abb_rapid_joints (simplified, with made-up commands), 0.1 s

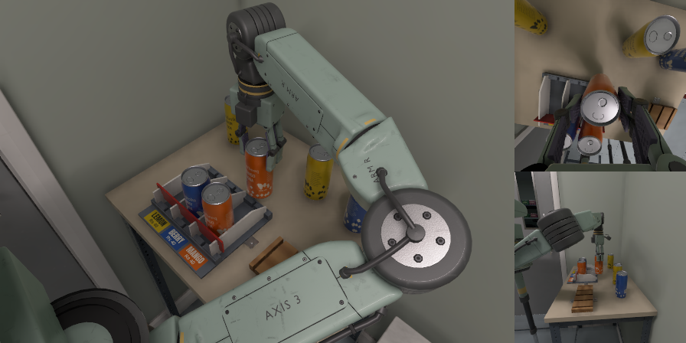R joints 30 111 -73 105 -66 100 64, 622 208 164, 1 0 -100, 29 -96 1, 57. Torso joints 576. Base. Camera 290 -186 645, 44 53 -72, 76 -65 -1
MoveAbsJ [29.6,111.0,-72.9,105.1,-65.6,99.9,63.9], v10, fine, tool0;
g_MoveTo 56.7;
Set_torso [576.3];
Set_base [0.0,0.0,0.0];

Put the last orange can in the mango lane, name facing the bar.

MoveAbsJ [30.0,110.5,-72.0,106.0,-65.0,100.3,61.5], v60, fine, tool0;
g_MoveTo 47.0;
